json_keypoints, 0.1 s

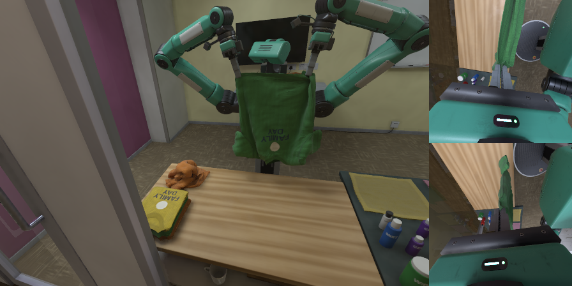R 367 -122 1309, 11 31 -95, -99 0 -11, 2. L 366 135 1313, 12 -18 -98, -99 4 -13, 4. Base. Camera 1183 35 1458, -83 -28 -48, -28 96 -7
{"right": {"points": [354.1, -158.2, 1422.7, 377.8, -121.5, 1310.4, 356.0, -121.6, 1308.0]}, "left": {"points": [352.0, 156.6, 1429.9, 354.6, 135.4, 1311.2, 378.1, 134.5, 1314.2]}, "base": [0.0, 0.0, 0.000]}

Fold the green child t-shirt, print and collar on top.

{"right": {"points": [308.8, -155.9, 1419.0, 333.3, -118.4, 1307.3, 313.5, -118.5, 1304.7]}, "left": {"points": [307.2, 160.5, 1426.5, 312.7, 139.1, 1308.1, 332.5, 138.3, 1310.8]}}
